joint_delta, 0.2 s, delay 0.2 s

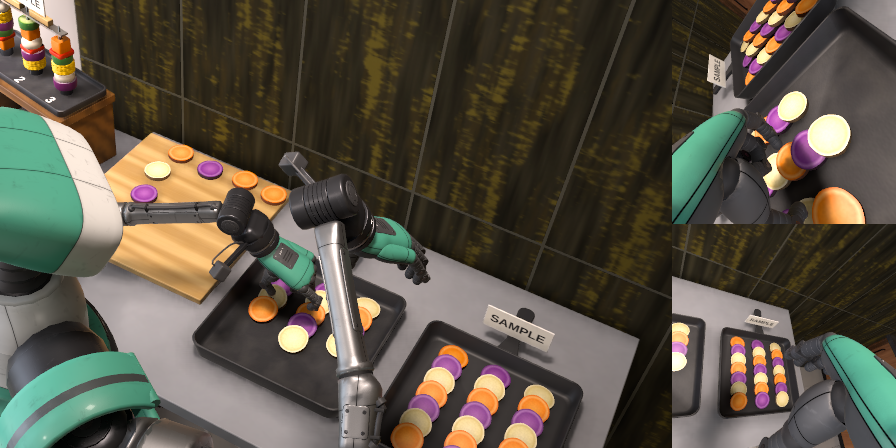R joints 102 52 -61 117 -103 103 -120, 436 -156 396, 0 0 -100, 100 0 0, 96, tips 15 -12 123, 21 106 124, 4 106 125, -13 107 122, -28 104 102. L joints 31 36 -37 111 42 -70 -14, 490 106 63, 17 14 -98, -59 80 1, 41, tips 15 -8 117, 15 -85 118, 6 -43 74, -10 -40 66, -21 -39 60. Torso joints 319. Base. Camera -120 -788 1278, 44 58 -68, 85 -52 10

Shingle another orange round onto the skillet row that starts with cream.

L488553580438542530515501t500500500i500500500m500500500r500500500l500500500 B500500500
